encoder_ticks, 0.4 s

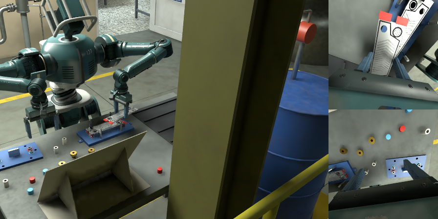R joints 127 72 -122 124 -79 86 -130, 359 -302 170, 1 0 -100, 0 -100 0, 110. L joints 105 38 -110 129 -87 75 11, 328 117 102, 0 0 -100, -98 -22 0, 58. Torso joints 410. Base. Camera 1640 -743 1041, -65 57 -50, 63 77 6
3488,2862,665,3464,1147,3031,564,110,3242,2480,795,3513,1053,2896,2171,58,410,0,0,2048

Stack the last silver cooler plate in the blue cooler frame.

3487,2861,665,3464,1147,3031,564,110,3221,2310,837,3492,1059,2887,2184,53,410,0,0,2048
